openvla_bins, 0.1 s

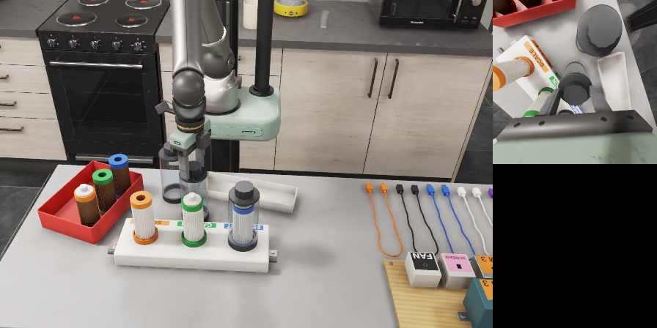R -135 9 1239, -2 81 59, 48 -51 72, 56. Base. Camera 911, 2 -81 -59

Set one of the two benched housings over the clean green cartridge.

128 128 128 128 128 128 26 128 128 128
